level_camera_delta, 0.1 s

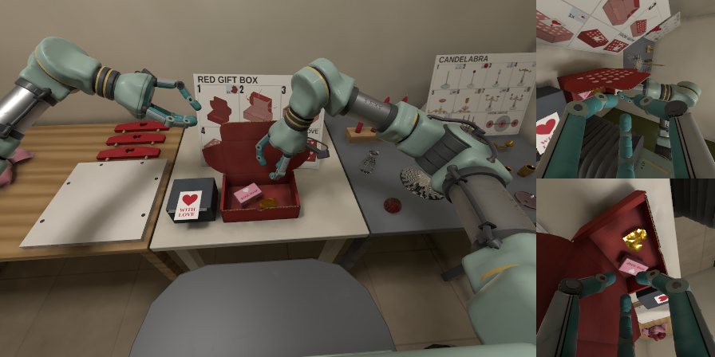R 12 416 403, -33 94 2, -77 -26 -58, 35, tips 0 -25 146, 22 12 146, -22 13 146. L -178 286 445, 86 50 9, 38 -76 53, 27, tips 0 22 147, 18 -11 146, -18 -11 146. Base. Camera 561, 0 76 66, 100 0 0

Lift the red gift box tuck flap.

R544453507497501530496t500502499i497499499m503499499 L500500500500500500501i500500500m500500500 B500500500
